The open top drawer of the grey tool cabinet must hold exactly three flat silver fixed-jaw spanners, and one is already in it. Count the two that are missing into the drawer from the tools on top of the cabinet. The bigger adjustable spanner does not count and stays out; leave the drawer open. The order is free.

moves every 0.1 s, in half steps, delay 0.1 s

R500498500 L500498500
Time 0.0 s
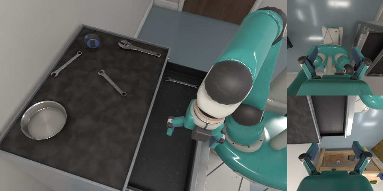C556 R538628304500600500596500472096e581583361 L613622245500600500404500529096e668593282

R495500507500506500500
R488506519500514500491
R474516539500528500500
R460526560500542500487
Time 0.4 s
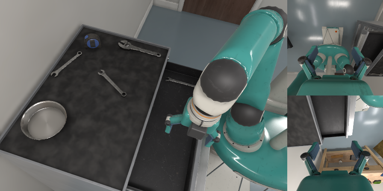C556 R535630308500600500592500461087e582583362 L613622245500600500404500529096e668593282

R453532574500554500500
R448532579500558500487
R446534579500560502500
R446536579502560502486
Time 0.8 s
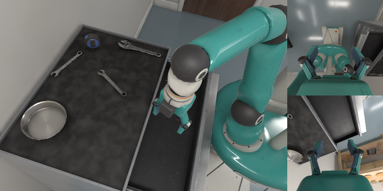C556 R524637325501600499568499426069e586582360 L613622245500600500404500529096e668593282

R446536579502560502500
R444534580502560502486
R444534582502560502500
R444536582500560502486
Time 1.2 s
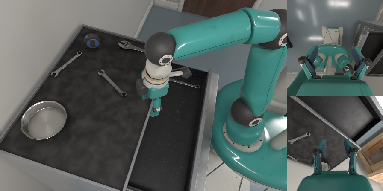C556 R514644340501600499534499406050e584581357 L613622245500600500404500529096e668593282

R444536580500560502500
R444536580502560500489
R444536580502560500500
R444536580502560502500
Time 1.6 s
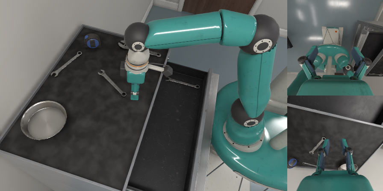C556 R502653357501600499490499401034e574584354 L613622245500600500404500529096e668593282

R444536580502560502500
R444536580500562502500
R447536575500558500500
R453532566502550500500
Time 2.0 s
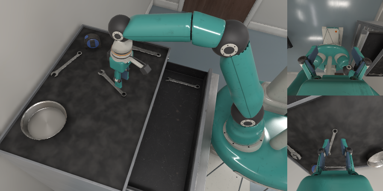C556 R489661374500600499447499415034e560592358 L613622245500600500404500529096e668593282

R466522550502538502500
R478514531500524502500
R489506515500512502500
R495502505
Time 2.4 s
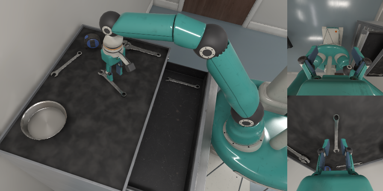C556 R483666384500600499428500431034e551599362 L613622245500600500404500529096e668593282

R498498502
R500498500500500500500
hold
R498506500
